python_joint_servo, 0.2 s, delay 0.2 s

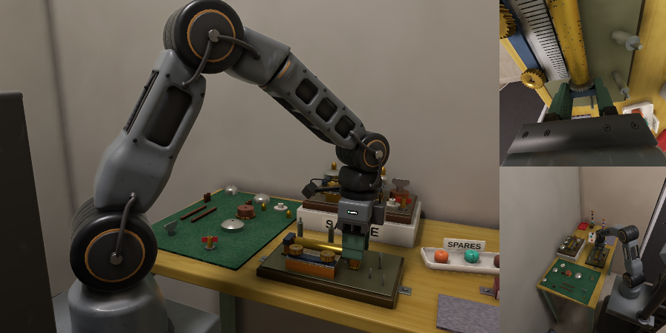R joints 40 21 108 0 51 48, 386 -277 921, 0 0 -100, 100 3 0, 38. Torso joints 449. Base. Camera -324 -426 1261, 86 45 -25, 46 -89 -1
arm.servo_j([0.703, 0.361, 1.893, -0.004, 0.889, 0.842])
arm.gripper.move(0.038)
torso.move(0.449)
base.move(0.000, 0.000, 0.000)

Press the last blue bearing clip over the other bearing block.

arm.servo_j([0.703, 0.361, 1.896, -0.004, 0.886, 0.842])
arm.gripper.move(0.053)
